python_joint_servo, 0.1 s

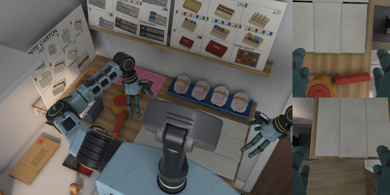R joints 43 30 -28 91 74 -102 32, 508 -139 1038, -4 50 -87, 100 9 0, 112, tips 19 -66 131, 19 66 131, -19 66 131, -19 -66 131. L joints 35 61 -25 99 84 -97 29, 468 322 1035, 3 -31 -95, -100 -9 0, 112, tips 19 66 131, 19 -66 131, -19 -66 131, -19 66 131. Torso joints 788. Base. Camera -261 -110 1993, 59 33 -74, 48 -88 -1
right.servo_j([0.752, 0.525, -0.493, 1.584, 1.291, -1.777, 0.552])
right.gripper.move(0.112)
right.move_thumb(0.019, -0.066, 0.131)
right.move_index(0.019, 0.066, 0.131)
right.move_middle(-0.019, 0.066, 0.131)
right.move_ring(-0.019, -0.066, 0.131)
left.servo_j([0.610, 1.068, -0.441, 1.731, 1.473, -1.694, 0.507])
left.gripper.move(0.112)
left.move_thumb(0.019, 0.066, 0.131)
left.move_index(0.019, -0.066, 0.131)
left.move_middle(-0.019, -0.066, 0.131)
left.move_ring(-0.019, 0.066, 0.131)
torso.move(0.788)
base.move(0.000, 0.000, 0.000)

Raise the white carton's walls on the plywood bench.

right.servo_j([0.757, 0.520, -0.496, 1.570, 1.287, -1.773, 0.544])
right.gripper.move(0.096)
right.move_thumb(0.019, -0.054, 0.131)
right.move_index(0.019, 0.054, 0.131)
right.move_middle(-0.019, 0.054, 0.131)
right.move_ring(-0.019, -0.054, 0.131)
left.servo_j([0.619, 1.058, -0.447, 1.719, 1.466, -1.696, 0.502])
left.gripper.move(0.097)
left.move_thumb(0.019, 0.054, 0.131)
left.move_index(0.019, -0.054, 0.131)
left.move_middle(-0.019, -0.054, 0.131)
left.move_ring(-0.019, 0.054, 0.131)
